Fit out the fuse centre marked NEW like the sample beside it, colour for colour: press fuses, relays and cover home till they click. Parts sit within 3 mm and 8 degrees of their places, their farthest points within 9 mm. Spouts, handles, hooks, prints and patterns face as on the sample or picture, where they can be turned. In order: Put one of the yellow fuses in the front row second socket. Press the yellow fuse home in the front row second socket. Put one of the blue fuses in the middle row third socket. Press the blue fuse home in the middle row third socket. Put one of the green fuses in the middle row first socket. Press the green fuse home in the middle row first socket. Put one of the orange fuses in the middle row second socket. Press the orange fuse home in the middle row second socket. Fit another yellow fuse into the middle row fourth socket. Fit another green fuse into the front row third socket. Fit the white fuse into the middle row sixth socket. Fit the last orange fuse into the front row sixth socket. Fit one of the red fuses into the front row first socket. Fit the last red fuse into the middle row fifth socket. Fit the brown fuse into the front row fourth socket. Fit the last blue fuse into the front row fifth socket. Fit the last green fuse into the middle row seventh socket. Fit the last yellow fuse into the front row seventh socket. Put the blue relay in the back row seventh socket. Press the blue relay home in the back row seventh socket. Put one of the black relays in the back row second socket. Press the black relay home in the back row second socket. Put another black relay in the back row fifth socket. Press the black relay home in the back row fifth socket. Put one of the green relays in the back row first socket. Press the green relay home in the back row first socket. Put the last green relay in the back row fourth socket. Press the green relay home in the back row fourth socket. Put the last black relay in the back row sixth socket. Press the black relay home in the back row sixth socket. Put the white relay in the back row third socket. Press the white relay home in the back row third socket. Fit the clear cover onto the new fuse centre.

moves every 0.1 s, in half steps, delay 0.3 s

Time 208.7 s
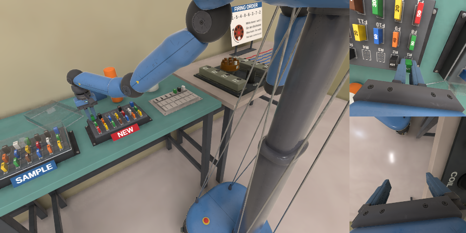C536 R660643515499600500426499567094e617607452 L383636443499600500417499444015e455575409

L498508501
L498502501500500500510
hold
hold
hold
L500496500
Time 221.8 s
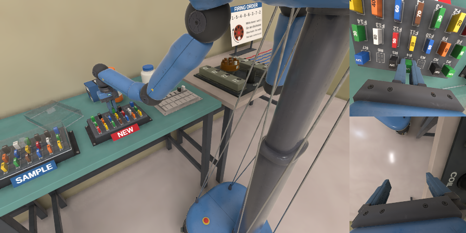C536 R660643515499600500426500567094e617607452 L406637458499600500417499444015e472588413

hold
L500500500
hold
L500496500
L500486500
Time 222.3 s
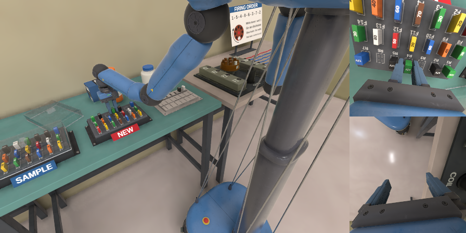C536 R660642515500600500426500567094e617607452 L407637458500600500417500444025e472588413

L500476500
L500468500
L500470500
L500480500
L499492498
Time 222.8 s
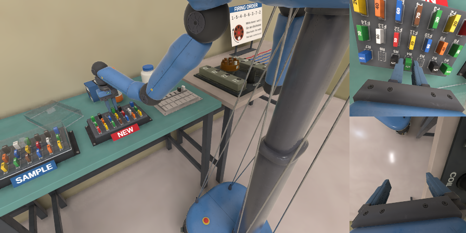C536 R660642515500600500426500567094e617607452 L406633458500600500417500444025e471587413

hold
L500500500
L500500500500500500475
hold
hold
hold
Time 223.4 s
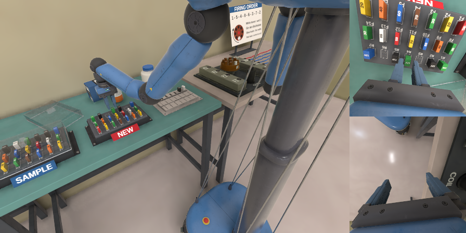C536 R660642515500600500426500567094e617607452 L406630458500600500417500444025e471587414

hold
hold
hold
L500510500
L502522499
L502526499
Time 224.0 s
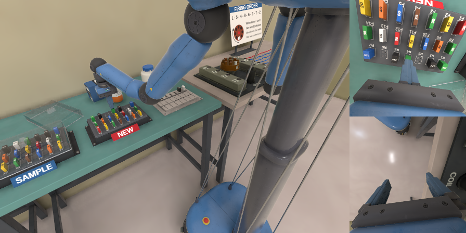C536 R660642515500600500426500567094e617607452 L406630458500600500417500444000e471587413

L502532499
L500542500
L500548500
L500548500
L491508505500500500510
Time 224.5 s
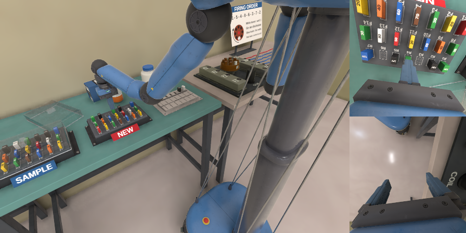C536 R661643515499600500426499567094e617607452 L406632458498600501417499444000e471587413

L491508505500500500505
L492508503
hold
hold
L500504503
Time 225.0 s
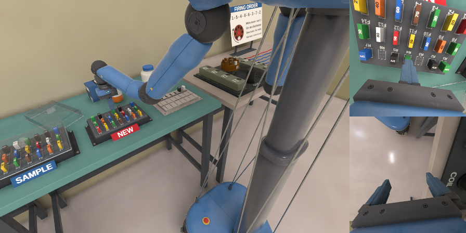C536 R660643515499600500426500567094e617607452 L406633459499600500417499444000e471587414

L504502502502500499525
L509496505
L519490511
L537488525
L554492537
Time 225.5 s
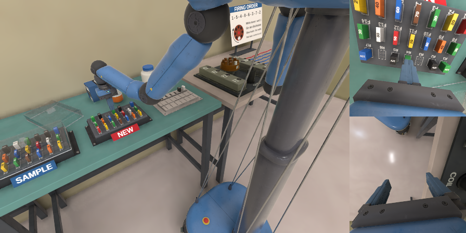C536 R660642515500600500426500567094e617607452 L406633459500600500417500444007e471587413

L568496546
L580498555
L584500559
L585500558
L585500558
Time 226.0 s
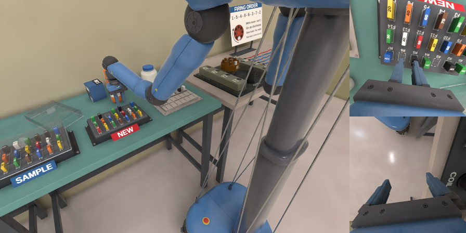C536 R660642515500600500426500567094e617607452 L420631468499600500417500444025e477590416

L585500558
L584500557
L584500557
L584500559502502499500
L584500559
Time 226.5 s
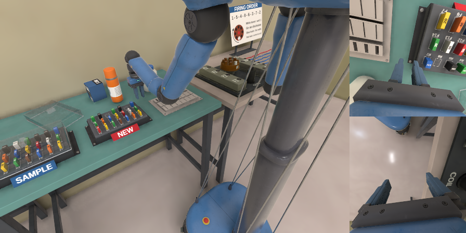C536 R660642515500600500426500567094e617607452 L444631485499600500417499444025e488592421

L585500558
L585498558
L584498559
L584500559
L584500557
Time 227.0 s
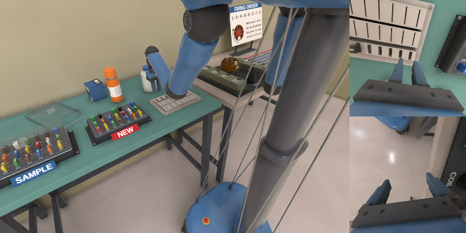C536 R660642515500600500426500567094e617607452 L467631501499600501417500445025e497591428

L581498556
L572498551
L560500542500502500500
L542508528
L525516516
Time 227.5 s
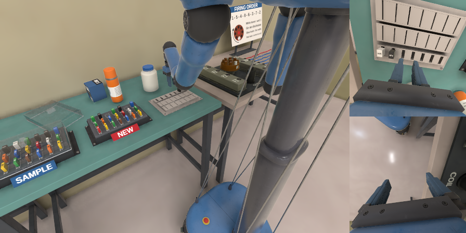C536 R660643515500600500426500567094e617607452 L492631519499600500417500445025e508584441

L509518505
L501516502
L499510498
hold
L500500500
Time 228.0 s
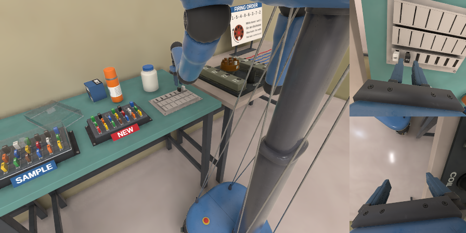C536 R660643515500600500426500567094e617607452 L499634523499600500416499445025e510581444

hold
L500500500
L502512499500498500500
L503524498500496500500
L503534498500496500500
L502538499
